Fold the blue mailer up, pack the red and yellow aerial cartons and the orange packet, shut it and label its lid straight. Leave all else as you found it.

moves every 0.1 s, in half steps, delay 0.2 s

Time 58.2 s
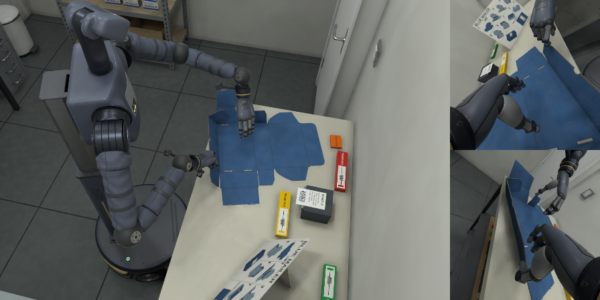C554 R481840477520598502557487581029t516517607i516577607m506544574r490540566l479539560e418802387 L517829526501600500487500599090t515506624i521401625m504401625r488400622l473403606e449782590

L493498498
R499500499
L499498499
hold
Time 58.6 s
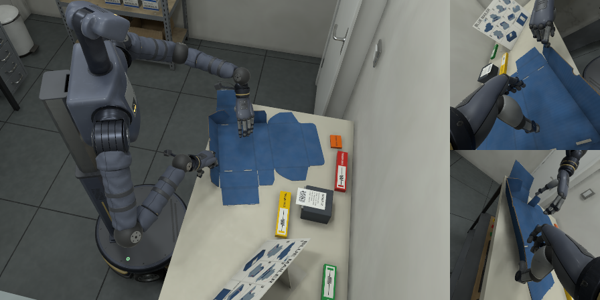C554 R481840477520598502557487581029t516517607i516577607m506544574r490540566l479539560e418803387 L516828526501600500487500599090t515506624i521401625m504401625r488400622l473403606e448782590

hold
R506510500 L500536500
R510518502 L500572500
R513520502499502499500 L499586499
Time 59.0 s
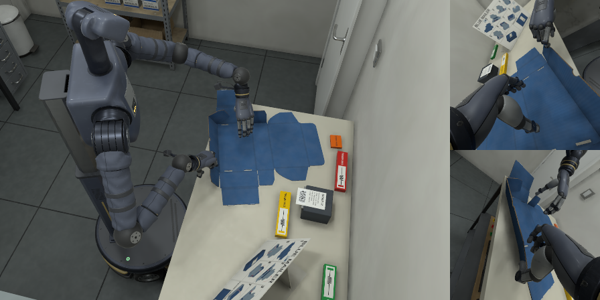C554 R481840477520598502557487581029t516517607i516577607m506544574r490540566l479539560e418802387 L515828526501600500487500599090t515506624i521401625m504401625r488400622l473403606e448782590

R513518502 L500580500500500500500
R513518502 L500572500
R513518502 L500560500
R513518502 L499550499
